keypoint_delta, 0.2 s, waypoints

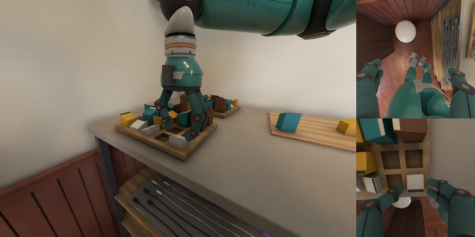R 4 116 251, 0 100 0, 82 0 -57, 46, tips 0 -32 146, 12 31 147, -12 31 147. L -236 -89 15, -1 100 1, 71 0 70, 126, tips 0 75 145, 12 -74 147, -12 -74 147. Base. Head -26 20. Camera 977, 0 34 94, 100 0 0

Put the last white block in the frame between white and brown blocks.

R510457503504501498495501501t500500500m500500500 L500500500 B500500500
